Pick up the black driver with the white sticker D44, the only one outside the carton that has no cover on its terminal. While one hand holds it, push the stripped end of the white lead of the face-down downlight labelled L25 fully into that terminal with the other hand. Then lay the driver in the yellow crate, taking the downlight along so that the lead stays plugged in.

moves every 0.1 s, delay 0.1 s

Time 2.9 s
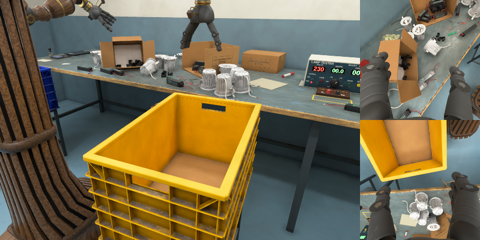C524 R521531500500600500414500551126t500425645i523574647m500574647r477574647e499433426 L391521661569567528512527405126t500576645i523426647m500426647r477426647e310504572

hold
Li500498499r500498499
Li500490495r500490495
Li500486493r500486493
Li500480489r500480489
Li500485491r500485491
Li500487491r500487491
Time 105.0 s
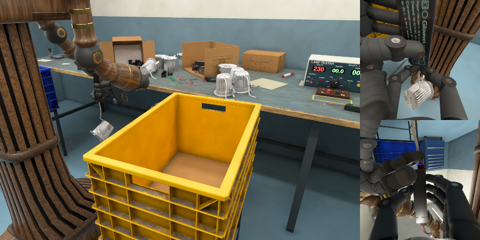C524 R396590550403518516483499401020t500481644i523518646m500518646r477518646e417536475 L393605552504536407400501496000t500508644i523421645m500493647r477417643e351524560

hold
hold
hold
hold
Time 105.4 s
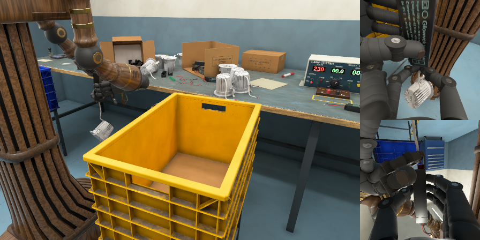C524 R396590550403518516483499401020t500481644i523518646m500518646r477518646e417536475 L393605552504536407400501496000t500508644i523421645m500493647r477417643e351524560

hold
hold
R500502500 L500498500
R500501500 L500499500
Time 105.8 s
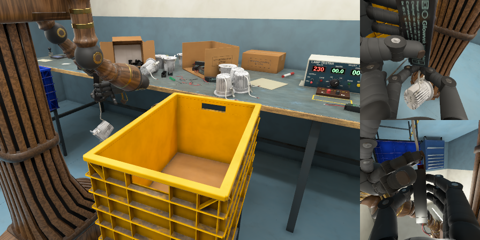C524 R396589550403518516483499401020t500481644i523518646m500518646r477518646e417536475 L393605552504536407400501496000t500508644i523421645m500493647r477417643e351524560

Lt500478488m500536476r500501500
R499501500 Lt500492497m500514494
Lt500501500m500499500r500499500
Lt500502500m500499499r500499500
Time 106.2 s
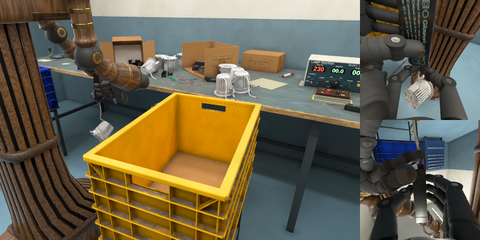C524 R396589550403519516483499401020t500481644i523518646m500518646r477518646e417536475 L393605552504536407400501496000t500509644i523421645m500492648r477418644e351524560

R500501501 Lt500504500m500498499
Lt500505500m500497499
Lt500507500i500489494m500494499r500491494
Lt500509501i500486492m500495500r500489493
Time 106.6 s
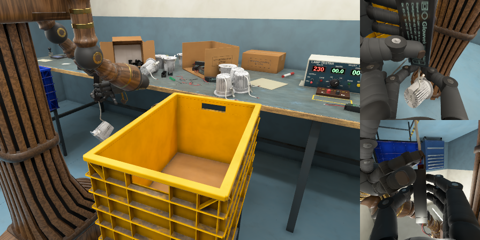C524 R396590550403519516483499401020t500481644i523519646m500518646r477518645e417536475 L393605552504536407400501496006t500512643i523419644m500488647r477416643e351524560

Lt500509502i500486492m500497500r500489492
Lt500509502i500489492r500489492
Ri500479491m500483494r500485495 Li500492494r500490492
R500498501 L499501500t500507502
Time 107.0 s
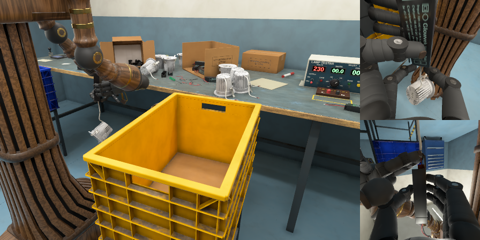C524 R396590550403518516483498401020t500481644i523519647m500518646r477518645e417536475 L393605552504536407400501496015t500518644i523405636m500485647r477401633e351524560

R500496501
R500495502 L499502499i500496496
R500495501 L498503498i500496496r500499499
Lt500501501
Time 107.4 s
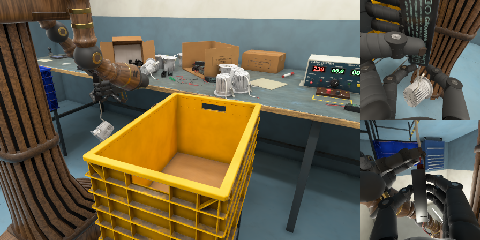C524 R396588550403519516483499401020t500481644i523518646m500518646r477518646e416536475 L393606552504535406400501496020t500523646i523401633m500485647r477398630e352523562

Lt500496500
Lt500494499
Lt500494499
hold
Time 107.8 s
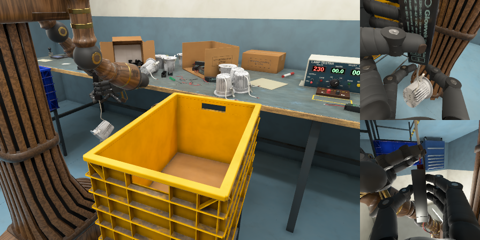C524 R396588550403519516483499401020t500481644i523518646m500518646r477518646e416536475 L393606552504535407400501496016t500519645i523402633m500485647r477398629e352523562

hold
R500499500
hold
hold
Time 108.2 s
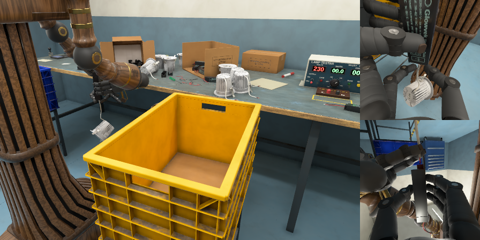C524 R396588550403519516483499401020t500481644i523518646m500518646r477518646e416536475 L393606552504536407400501496014t500517645i523402633m500485647r477398629e352523562

hold
hold
hold
hold
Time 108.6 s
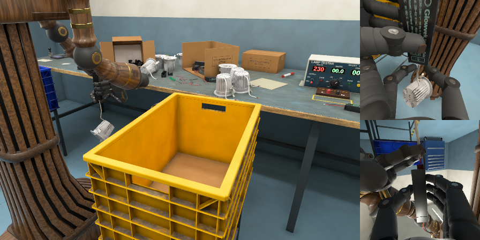C524 R396588550403519516483499401020t500481644i523518646m500518646r477518646e416536475 L393606552504536407400501496014t500517645i523402633m500485647r477398629e352523562

hold
hold
hold
hold
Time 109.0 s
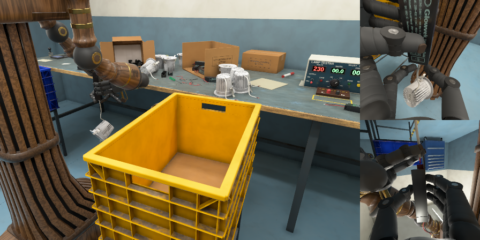C524 R396588550403519516483499401020t500481644i523518646m500518646r477518646e416536475 L393606552504536407400501496014t500517645i523402633m500485647r477398629e352523562

hold
hold
hold
hold
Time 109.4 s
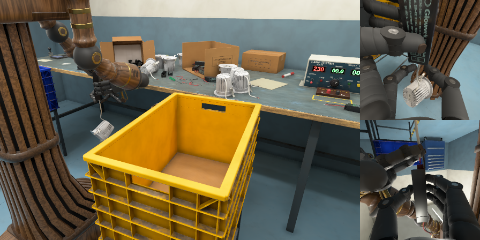C524 R396588550403519516483499401020t500481644i523518646m500518646r477518646e416536475 L393606552504536407400501496014t500517645i523402633m500485647r477398629e352523562

hold
R498499500i500481492r500484494 L500499500
R497499500
hold
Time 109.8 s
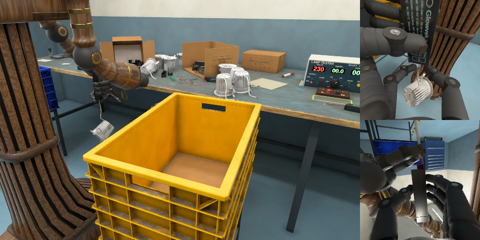C524 R395588550403519516483499401020t500481644i523518646m500518646r477518646e415536475 L393606552504536407400501496014t500517645i523402633m500485647r477398629e351523562

R499499500
Lt500495500m500504500
Lt500494500m500505500
Lm500505500
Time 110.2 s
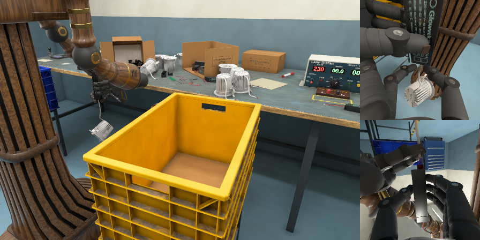C524 R395588550403519516483499401020t500481644i523518646m500518646r477518646e415536475 L393606552504535407400501496011t500515645i523402633m500487647r477398629e351523562

Lt500494500m500505500
Lt500494500m500505500
Lt500499500m500505500
Lt500487494i500497498m500518491r500502502
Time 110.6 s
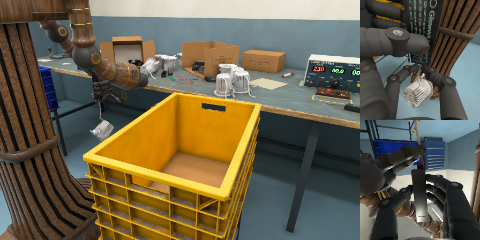C524 R395588550403519516483499401020t500481644i523518646m500518646r477518646e415536475 L393606552504535407400501496002t500511646i523402633m500491648r477398629e351523562

Lt500476486i500501500m500535478r500506505
Lt500467479i500504503m500544465
Li500506505r500506505
Li500506505r500506505
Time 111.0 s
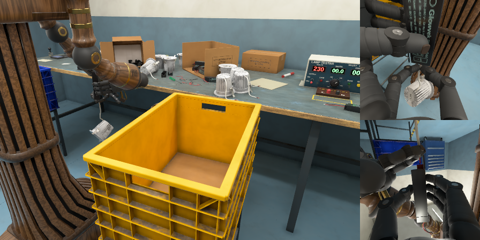C524 R395588551403519516483499401020t500481644i523518646m500518646r477518646e415536475 L393606552504536407400501496000t500509645i523404635m500493646r477403634e351523562

Li500507505r500507505
Lr500507505
hold
Li500505503r500506504
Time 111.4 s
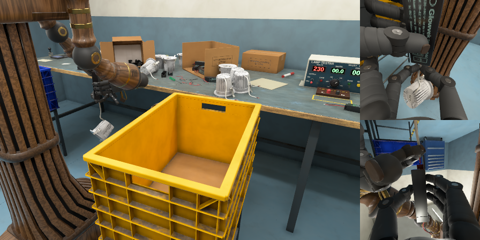C524 R395588551403519516483499401020t500481644i523518646m500518646r477518646e415536475 L393606552504536407400501496000t500508645i523411640m500493646r477410639e351523562

hold
Li500505503r500503502
hold
hold
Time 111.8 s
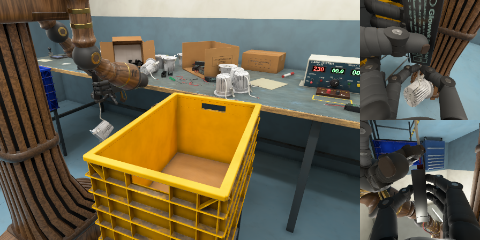C524 R395588551403519516483499401020t500481644i523518646m500518646r477518646e415536475 L393606552504536407400501496000t500508645i523415642m500493646r477414642e351523562

L500499500
hold
hold
hold
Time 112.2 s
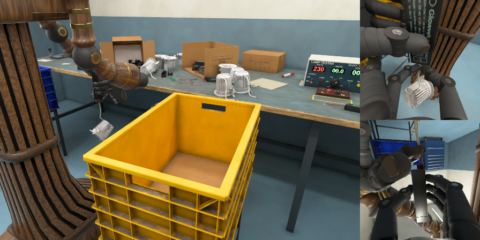C524 R395588551403519516483499401020t500481644i523518646m500518646r477518646e415536475 L393606552504536407400501496000t500508645i523416643m500493646r477414642e351523561

hold
hold
hold
hold
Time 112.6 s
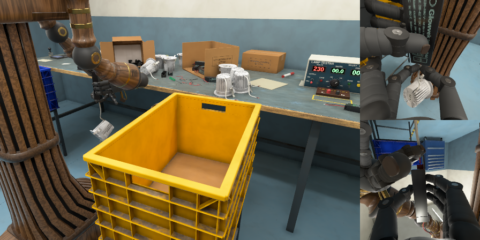C524 R395588550403519516483499401020t500481644i523518646m500518646r477518646e415536475 L393606552504536407400501496000t500508645i523416643m500493646r477414642e351523561

hold
hold
hold
hold
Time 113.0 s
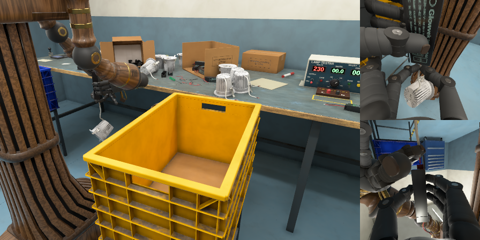C524 R395588550403519516483499401020t500481644i523518646m500518646r477518646e415536475 L393606552504536407400501496000t500508645i523416643m500493646r477414642e351523561

hold
hold
hold
hold
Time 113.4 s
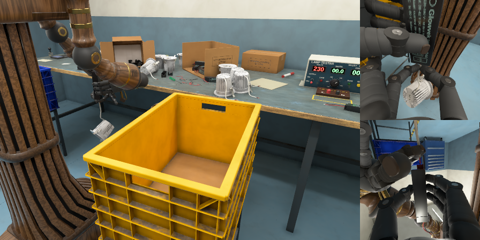C524 R395588550403519516483499401020t500481644i523518646m500518646r477518646e415536475 L393606552504536407400501496000t500508645i523416643m500493646r477414642e351523561

hold
hold
hold
hold
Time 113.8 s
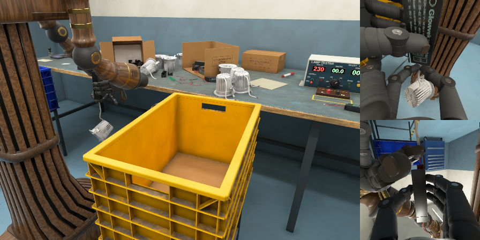C524 R395588550403519516483499401020t500481644i523518646m500518646r477518646e415536475 L393606552504536407400501496000t500508645i523416643m500493647r477414642e351523561

hold
hold
Ri500482493r500483494
hold
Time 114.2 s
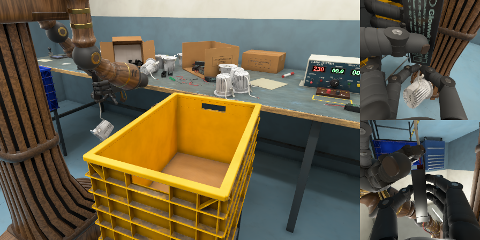C524 R395588550403519516483499401020t500481644i523518646m500518646r477518646e415536475 L393606552504536407400501496000t500508645i523416643m500493647r477414642e351523561

hold
hold
hold
hold
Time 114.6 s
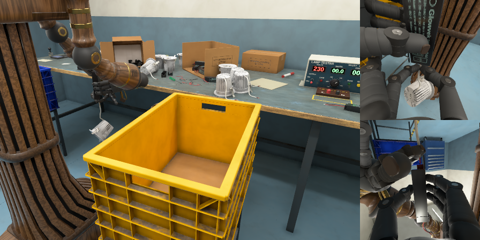C524 R395588550403519516483499401020t500481644i523518646m500518646r477518646e415536475 L393606552504536407400501496000t500508645i523416643m500493647r477414642e351523561

hold
hold
hold
hold
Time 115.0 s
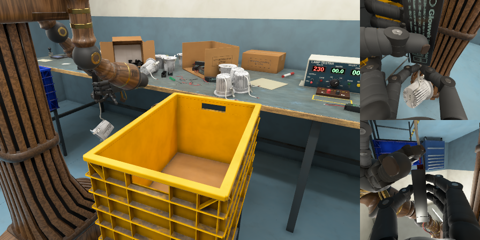C524 R395588550403519516483499401020t500481644i523518646m500518646r477518646e415536475 L393606552504536407400501496000t500508645i523416643m500493647r477414642e351523561

hold
hold
hold
hold
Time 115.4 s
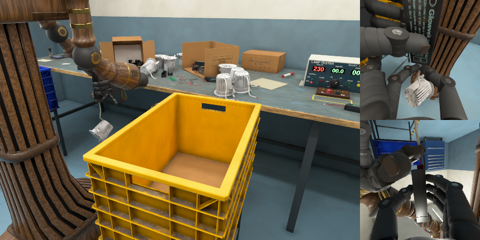C524 R395588550403519516483499401020t500481644i523518646m500518646r477518646e415536475 L393606552504536407400501496000t500508645i523416643m500493647r477414642e351523561

hold
hold
hold
hold
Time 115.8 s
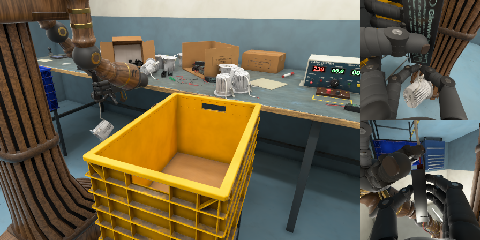C524 R395588550403519516483499401020t500481644i523518646m500518646r477518646e415536475 L393606552504536407400501496000t500508645i523416643m500493647r477414642e351523561

hold
hold
hold
hold
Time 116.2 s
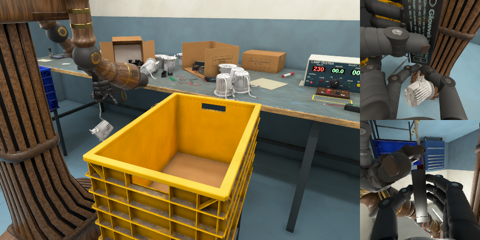C524 R395588550403519516483499401020t500481644i523518646m500518646r477518646e415536475 L393606552504536407400501496000t500508645i523416643m500493647r477414642e351523561

R500500499
R500501499
R500502499 L500498500
R500502499
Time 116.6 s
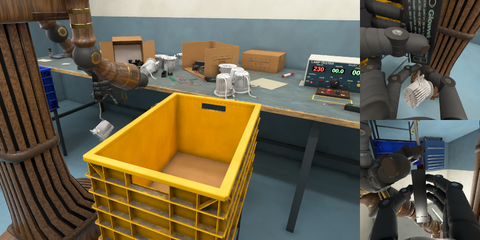C524 R395588550403519516483499401020t500481644i523518646m500518646r477518646e415536475 L393606552504536407400501496000t500508645i523416643m500493647r477414642e351523561

R500502498
R500503498
R501503498 L501497501
R502502499
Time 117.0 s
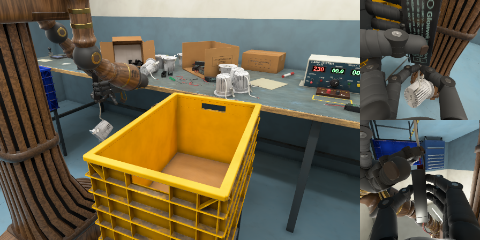C524 R395589550403519516483500401020t500481644i523518646m500518646r477518646e416536475 L393606552504536407400501496000t500508645i523416643m500493647r477414642e351523561

R502503499
R502503499
R502503498
R502504498
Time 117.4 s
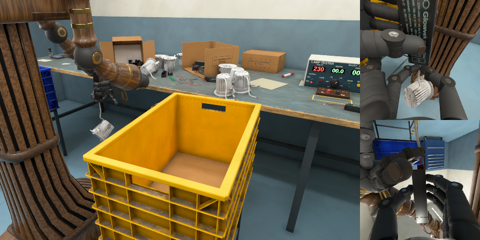C524 R396588550403518516483500401020t500481644i523518646m500518646r477518646e417536475 L393606552504536407400501496000t500508645i523416643m500493647r477414642e351523561

R502504498
hold
L500497501
hold
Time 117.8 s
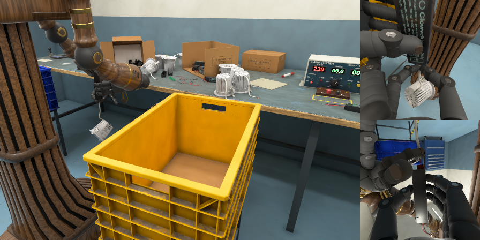C524 R397589550403518516483500401020t500481644i523518646m500518646r477518646e417536475 L393606552504536407400501496000t500508645i523416643m500493647r477414642e351524560

hold
hold
hold
hold
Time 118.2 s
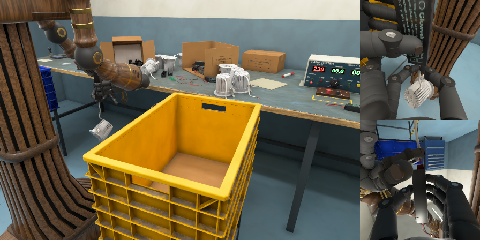C524 R397589550403518516483500401020t500481644i523518646m500518646r477518646e417536475 L393606552504536407400501496000t500508645i523416643m500493647r477414642e351524560

Rt500528486r500483493
hold
hold
hold
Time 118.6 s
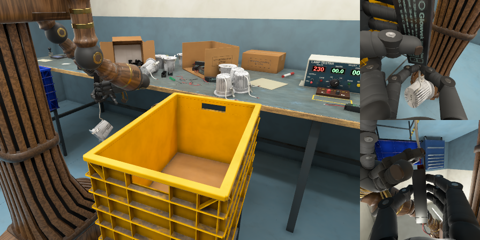C524 R397589550403518516483500401020t500481644i523518646m500518646r477518646e417536475 L393606552504536407400501496000t500508645i523416643m500493647r477414642e351524560

hold
hold
hold
hold
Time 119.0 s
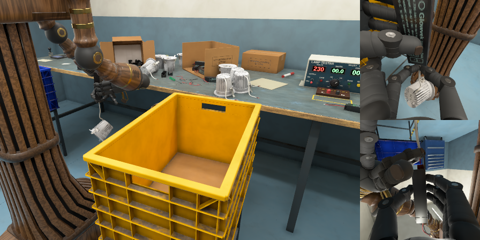C524 R397589550403518516483500401020t500481644i523518646m500518646r477518646e417536475 L393606552504536407400501496000t500508645i523416643m500493647r477414642e351524560

hold
hold
hold
hold
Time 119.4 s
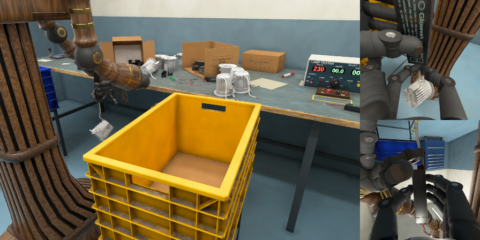C524 R397589550403518516483500401020t500481644i523518646m500518646r477518646e417536475 L393606552504536407400501496000t500508645i523416643m500493647r477414642e351524560

hold
hold
hold
hold
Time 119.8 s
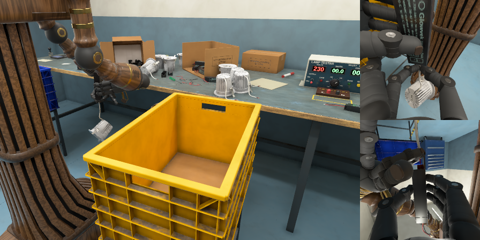C524 R397589550403518516483500401020t500481644i523518646m500518646r477518646e417536475 L393606552504536407400501496000t500508645i523416643m500493647r477414642e351524560

hold
hold
hold
hold
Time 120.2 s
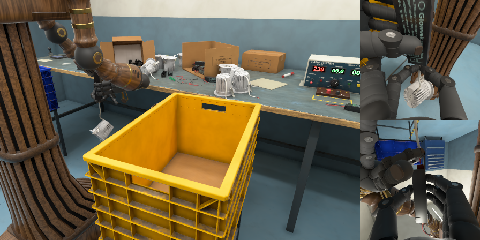C524 R397589550403518516483500401020t500481644i523518646m500518646r477518646e417536475 L393606552504536407400501496000t500508645i523416643m500493647r477414642e351524560

hold
hold
hold
hold
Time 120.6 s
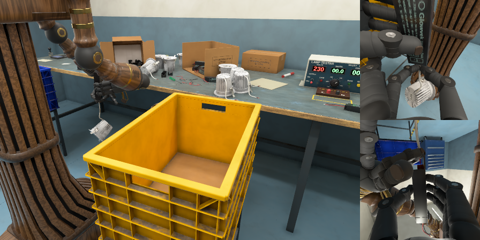C524 R397589550403518516483500401020t500481644i523518646m500518646r477518646e417536475 L393606552504536407400501496000t500508645i523416643m500493647r477414642e351524560

hold
hold
hold
hold
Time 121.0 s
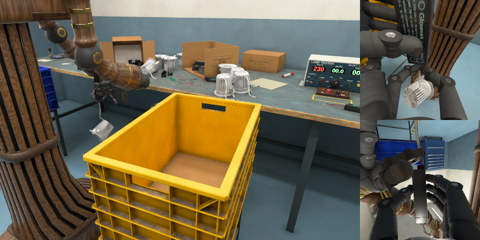C524 R397589550403518516483500401020t500481644i523518646m500518646r477518646e417536475 L393606552504536407400501496000t500508645i523416643m500493647r477414642e351524560

hold
hold
hold
hold
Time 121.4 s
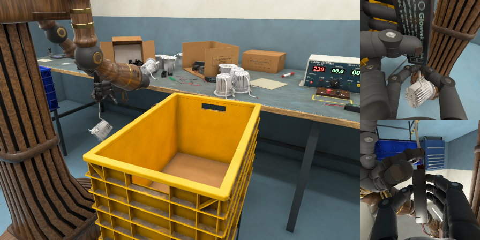C524 R397589550403518516483500401020t500481644i523518646m500518646r477518646e417536475 L393606552504536407400501496000t500508645i523416643m500493647r477414642e351524560

hold
hold
hold
hold
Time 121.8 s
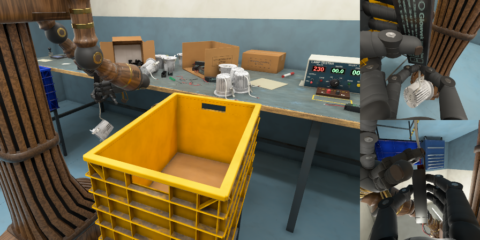C524 R397589550403518516483500401020t500481644i523518646m500518646r477518646e417536475 L393606552504536407400501496000t500508645i523416643m500493647r477414642e351524560

hold
hold
hold
hold
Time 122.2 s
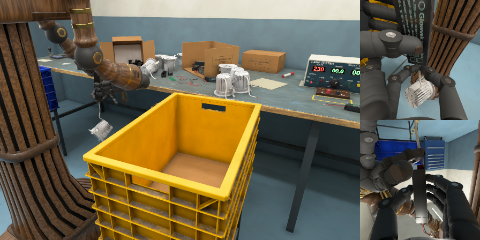C524 R397589550403518516483500401020t500481644i523518646m500518646r477518646e417536475 L393606552504536407400501496000t500508645i523416643m500493647r477414642e351524560

hold
hold
hold
hold
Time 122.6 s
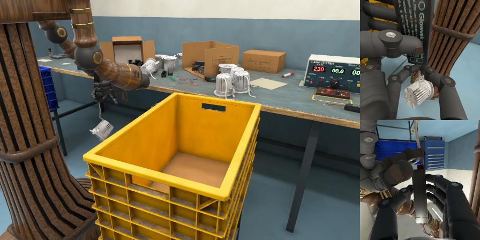C524 R397589550403518516483500401020t500481644i523518646m500518646r477518646e417536475 L393606552504536407400501496000t500508645i523416643m500493647r477414642e351524560

hold
hold
hold
hold
